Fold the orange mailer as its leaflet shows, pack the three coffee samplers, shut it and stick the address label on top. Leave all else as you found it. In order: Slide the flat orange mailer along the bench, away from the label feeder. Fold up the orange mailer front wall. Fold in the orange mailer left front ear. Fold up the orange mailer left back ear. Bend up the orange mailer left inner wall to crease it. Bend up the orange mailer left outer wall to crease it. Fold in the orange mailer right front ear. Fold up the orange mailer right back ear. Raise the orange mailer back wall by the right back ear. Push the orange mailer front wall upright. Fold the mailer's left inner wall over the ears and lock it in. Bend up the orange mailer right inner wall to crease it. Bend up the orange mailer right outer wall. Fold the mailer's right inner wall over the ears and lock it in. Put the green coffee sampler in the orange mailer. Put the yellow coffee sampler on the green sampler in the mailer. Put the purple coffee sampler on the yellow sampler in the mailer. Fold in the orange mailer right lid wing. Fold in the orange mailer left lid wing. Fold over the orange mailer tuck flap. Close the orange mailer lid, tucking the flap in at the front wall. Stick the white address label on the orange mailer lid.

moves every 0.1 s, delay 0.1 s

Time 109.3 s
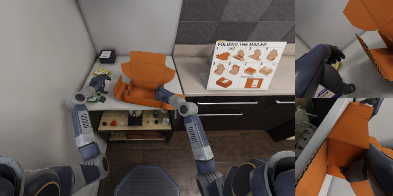C551 R523632367508543590401493512000t515546621i522558626m502555627r489540617l472550609e562637252 L437628378514581557481559421072t515497624i521410625m504410625r487409622l474411609e448634265

L506507507
hold
hold
hold
L513503498502500500500t500494500i500507500m500508500r500508500l499503500
L525505493503500499500m500511500r500511500l499503500
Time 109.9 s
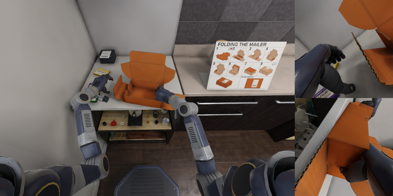C551 R523632367508543590401493512000t515546621i522558626m502555627r489540617l472550609e562637252 L438630380514581557481559421072t515497624i521410625m504410625r487409622l474411609e448634265

L530504492502500499500t500494500i500506500m500505500r500505500l499502500
L529501493t500495500i500505500m500504500r500504500l499498499
L528497494503502499500t500495500l499497498
L526494495505505499500i500502500m500501500r500503500l499500498
L521493497506508498500t500485499i500508500m500504500
